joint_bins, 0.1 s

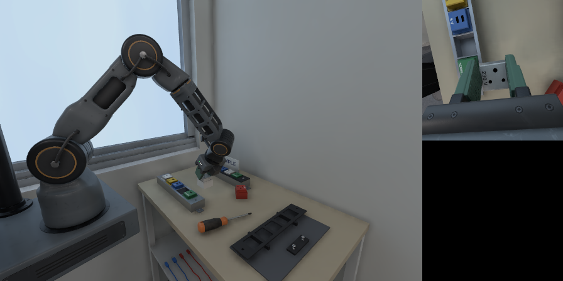R joints 26 35 109 -135 -57 -137, 472 -76 117, 11 61 -79, 98 -19 -1, 37. Torso joints 520. Base. Camera -28 -588 438, 70 66 -26, 68 -73 -2

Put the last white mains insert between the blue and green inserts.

121 122 142 135 136 123 2 128 128 128 128
